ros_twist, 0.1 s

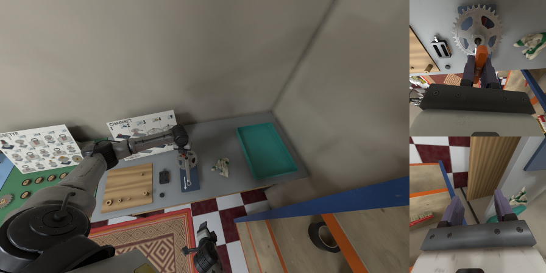R 205 18 90, 41 24 -88, 34 86 39, 60. L 452 357 213, 0 0 -100, 51 -86 0, 15. Base. Head 35 57. Camera 217 40 949, 44 31 -84, 58 -81 0

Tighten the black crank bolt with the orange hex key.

right_twist: {linear: {x: 0.000, y: 0.000, z: 0.000}, angular: {x: 0.00, y: 0.00, z: 0.00}}
right_gripper: {position: 0.060}
left_twist: {linear: {x: -0.001, y: 0.000, z: 0.040}, angular: {x: 0.00, y: 0.00, z: 0.17}}
left_gripper: {position: 0.000}
cmd_vel: {linear: {x: 0.000, y: 0.000}, angular: {z: 0.00}}
head: {pan: 0.00, tilt: 0.00}
